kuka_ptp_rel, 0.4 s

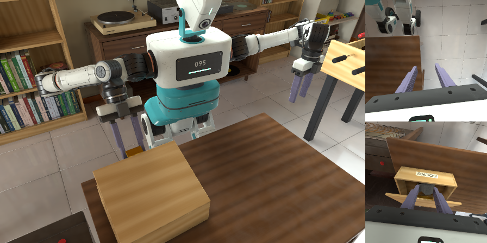R joints 138 92 -110 133 -90 86 -144, 405 -354 139, 52 5 -85, -11 99 0, 48. L joints 130 72 -105 115 -69 106 -123, 359 342 144, 0 0 -100, -22 98 0, 60. Torso joints 220. Base. Camera 996 -451 718, -72 32 -62, 40 92 0

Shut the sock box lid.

R: PTP_REL {A1 -6.31, A2 4.50, A3 -3.31, A4 3.87, A5 -7.11, A6 -5.06, A7 0.00}
